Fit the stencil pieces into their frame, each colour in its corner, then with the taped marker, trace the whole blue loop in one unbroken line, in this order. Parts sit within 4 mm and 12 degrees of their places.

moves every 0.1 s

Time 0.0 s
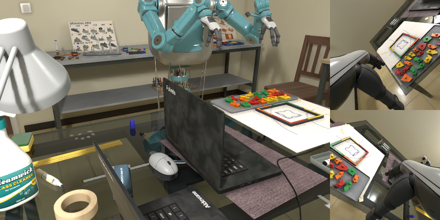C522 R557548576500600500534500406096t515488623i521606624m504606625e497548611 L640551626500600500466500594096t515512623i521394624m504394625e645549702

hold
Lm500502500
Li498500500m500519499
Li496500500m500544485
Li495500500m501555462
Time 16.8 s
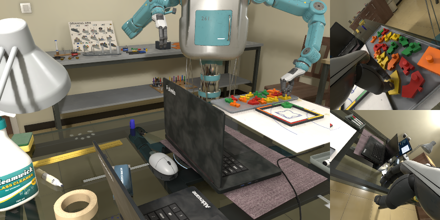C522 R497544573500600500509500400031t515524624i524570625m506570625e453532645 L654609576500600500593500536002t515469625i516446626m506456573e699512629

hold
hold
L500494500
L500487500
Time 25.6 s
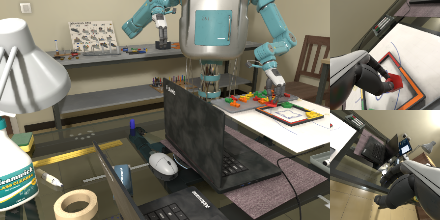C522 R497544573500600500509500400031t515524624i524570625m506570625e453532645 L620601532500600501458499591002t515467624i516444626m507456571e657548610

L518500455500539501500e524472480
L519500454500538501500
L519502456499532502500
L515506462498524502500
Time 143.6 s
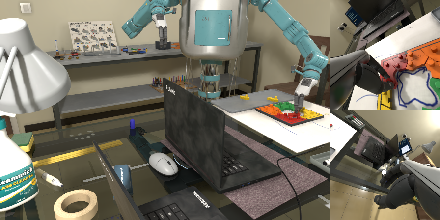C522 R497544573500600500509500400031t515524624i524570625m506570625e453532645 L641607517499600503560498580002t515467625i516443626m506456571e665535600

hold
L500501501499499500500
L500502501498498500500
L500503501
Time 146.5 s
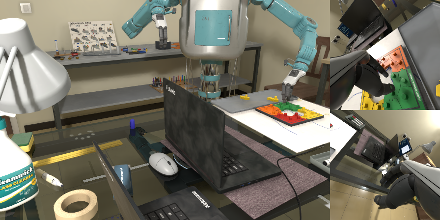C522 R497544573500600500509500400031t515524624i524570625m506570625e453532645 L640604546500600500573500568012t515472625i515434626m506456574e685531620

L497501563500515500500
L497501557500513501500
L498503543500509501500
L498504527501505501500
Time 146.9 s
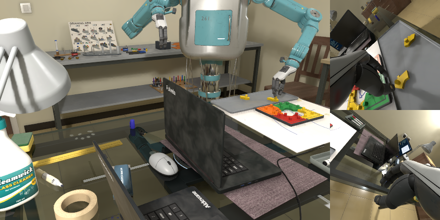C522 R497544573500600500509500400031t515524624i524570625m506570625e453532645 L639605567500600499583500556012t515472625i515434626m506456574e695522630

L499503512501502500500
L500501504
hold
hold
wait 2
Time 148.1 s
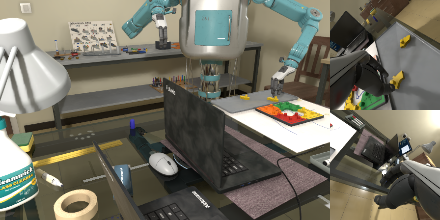C522 R497544573500600500509500400031t515524624i524570625m506570625e453532645 L639605569500600500584500555012t515472625i515435626m506456574e696521631

L499510500
L500510500t500493499i501508499
L501507499t500493499i501507499
Lt500496500i500503500
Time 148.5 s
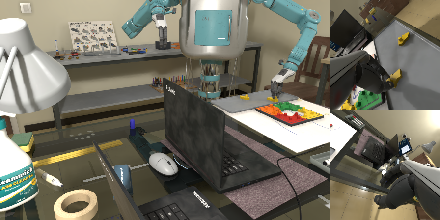C522 R497544573500600500509500400031t515524624i524570625m506570625e453532645 L638609569500600500584500555001t515466625i516442626m506456574e694524631

Lt500497499i500503499m500500499
Lm500500498
hold
Lm500500498
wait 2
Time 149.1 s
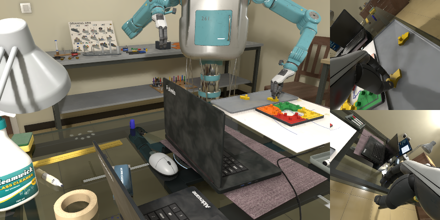C522 R497544573500600500509500400031t515524624i524570625m506570625e453532645 L639609569500600500584500555001t515466624i516442626m506456571e694524631

L500494500
L500487500
L500482498
L501482494500498500500
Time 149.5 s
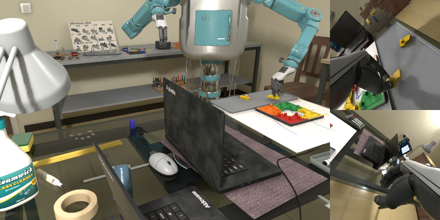C522 R497544573500600500509500400031t515524624i524570625m506570625e453532645 L639605569500600500584500555001t515466624i516442626m506456571e696521631

L504486483500490500500
L508492472500480500500
L510497464500472500500
L511500461499466500500
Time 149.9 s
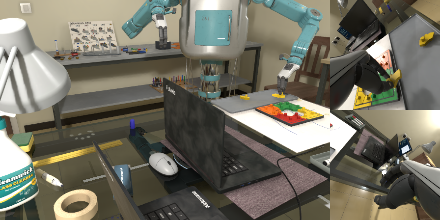C522 R497544573500600500509500400031t515524624i524570625m506570625e453532645 L641600558500600501567499574001t515466624i516442626m506456571e695523629

L511500461499463500500
L511500462499462500500
L511499462499462499500
L511500462499462499500
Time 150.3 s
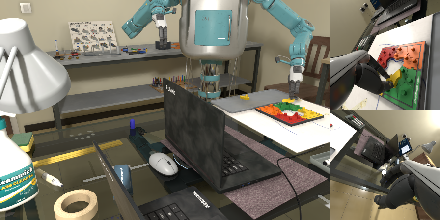C522 R497544573500600500509500400031t515524624i524570625m506570625e453532645 L646600542500600500520500598001t515466624i516442626m506456571e685536628

L511501461499463499500
L511502460499465499500
L509506465499472499500
L507510473499481499500
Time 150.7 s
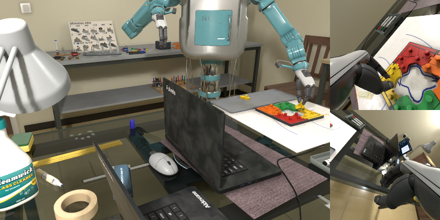C522 R497544573500600500509500400031t515524624i524570625m506570625e453532645 L650601528500600499475501597001t515466624i516442626m506456571e669547619

L504514485500491499500
L501514494500497499500
L499509499
L499503500
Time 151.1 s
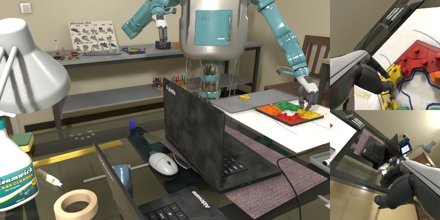C522 R497544573500600500509500400031t515524624i524570625m506570625e453532645 L652606522501600499463501593001t515466624i516442626m506456571e663548615

hold
hold
hold
L501501501499500501500
L501502501498500502500
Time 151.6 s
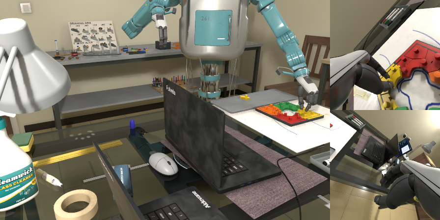C522 R497544573500600500509500400031t515524624i524570625m506570625e453532645 L652607522500600498463502593001t515466624i516442626m506456571e663548616

L501503500498500502500
L500504500
L500505500
L500505500
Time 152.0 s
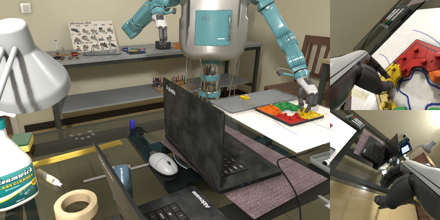C522 R497544573500600500509500400031t515524624i524570625m506570625e453532645 L652609522499600497463502593001t515466624i516442626m506456571e663549616

L500505500
L500504500
hold
hold
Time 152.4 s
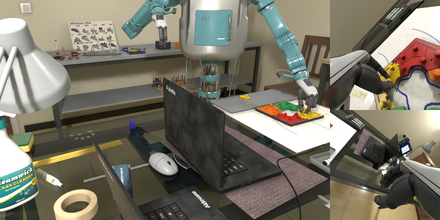C522 R497544573500600500509500400031t515524624i524570625m506570625e453532645 L652610522499600497463502593001t515466624i516442626m506456571e663549616

hold
Lt500499500i500501500
L500499500t500501500i500501500
Li500499500
L500497500t500502500i500498500
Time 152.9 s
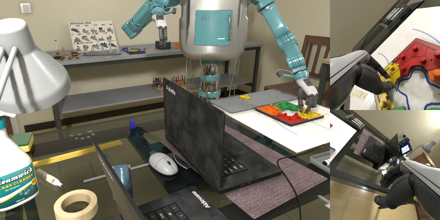C522 R497544573500600500509500400031t515524624i524570625m506570625e453532645 L652610522499600497463502593003t515467625i516442626m506456571e663549616

L500492500t500502500i500497500
L499486501500501500500t500503500i499497500
L493483507500507500500t500505500i499494500m500500501
L486482515500514500500m500500502
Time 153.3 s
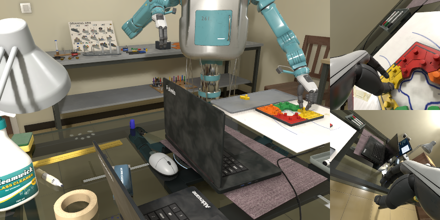C522 R497544573500600500509500400031t515524624i524570625m506570625e453532645 L651605523499600497465502594007t515469625i515439626m506456571e666548618

L478488525500524500500
L473494531500532500500m500500502e532485518
L472499533500538500500
L473500532500540500500m500501501
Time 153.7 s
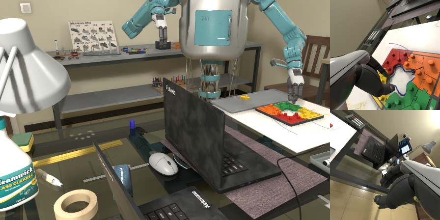C522 R497544573500600500509500400031t515524624i524570625m506570625e453532645 L641601535499600497509503600012t515473625i515434626m507456574e677543624

L474500530500540500500
L475500528501540500500
L476500527501541500500
L477500526500541501500
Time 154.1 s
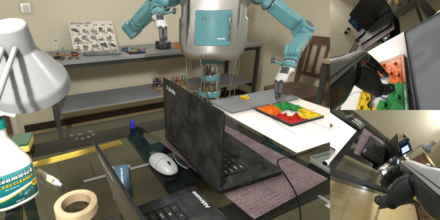C522 R497544573500600500509500400031t515524624i524570625m506570625e453532645 L630601547499600498563502578012t515473625i515434626m507457574e686533623

L477500526500540501500
L476500526500540500500
L475500527500540499500
L474500528501541499500
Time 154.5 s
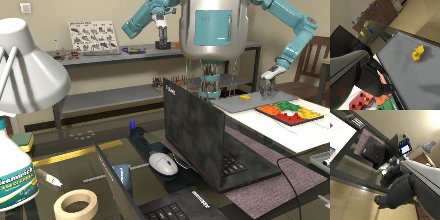C522 R497544573500600500509500400031t515524624i524570625m506570625e453532645 L620601559499600499595502531012t515473625i515434626m507457574e685531618

L473500530501541500500
L472500531501540500500
L472502530500536499500
L475505527500530499500
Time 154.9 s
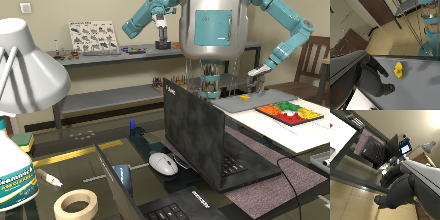C522 R497544573500600500509500400031t515524624i524570625m506570625e453532645 L610601570499600500598501481012t515473625i515434626m507457574e678535612

L483509518501521499500
L491510509501512500500
L497507504500505500500
L499502501500502500500
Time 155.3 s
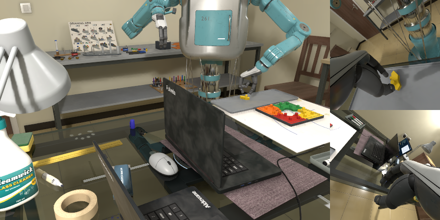C522 R497544573500600500509500400031t515524624i524570625m506570625e453532645 L604605577500600500589500455012t515473625i515434626m507457574e673538609

hold
L500500500
hold
hold
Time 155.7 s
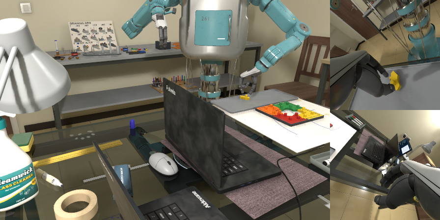C522 R497544573500600500509500400031t515524624i524570625m506570625e453532645 L603605577500600500589500454012t515473625i515434626m507457574e673538609

L500505500t500496500i500505500
L500511500t501494500i501507500
L500511501i501507500
L500507500t500495500i501507500
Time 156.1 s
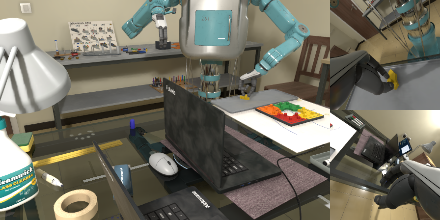C522 R497544573500600500509500400031t515524624i524570625m506570625e453532645 L603609577500600500589500454003t515467625i516441626m507457574e672539610

L501504500t500495500i501507500
Lt500499499i501504499
Lt500497499i500505498m500500499
Li500504498m500500498
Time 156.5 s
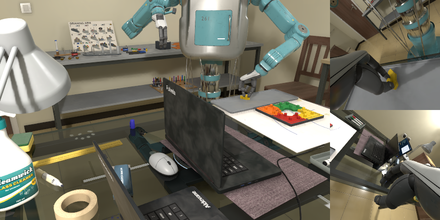C522 R497544573500600500509500400031t515524624i524570625m506570625e453532645 L604609577500600500589500454002t515467625i516444626m507457573e671539610

L500500500i500503499m500500497
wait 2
L500494500
L500487500
L501481498500499500500
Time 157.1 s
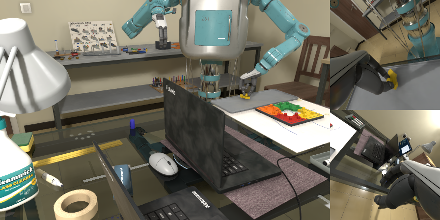C522 R497544573500600500509500400031t515524624i524570625m506570625e453532645 L604607577500600500589500454002t515467625i516443626m507457571e672538610

L503480496500496500500
L510485490500487500500
L517492484500477500500
L520497481500468500500
